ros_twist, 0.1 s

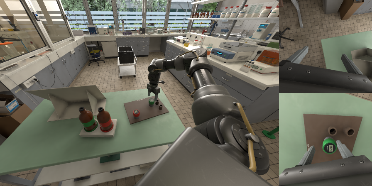R 517 -529 84, 0 0 -100, -100 6 0, 72. L 668 444 349, 31 23 -92, 60 -80 0, 110. Head -39 38. Camera 117 -55 616, 60 -50 -62, -64 -77 0

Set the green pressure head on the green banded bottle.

right_twist: {linear: {x: -0.003, y: 0.002, z: -0.104}, angular: {x: -0.01, y: 0.01, z: 0.03}}
right_gripper: {position: 0.065}
left_twist: {linear: {x: 0.000, y: 0.000, z: 0.000}, angular: {x: 0.00, y: 0.00, z: 0.00}}
left_gripper: {position: 0.110}
head: {pan: 0.00, tilt: 0.00}
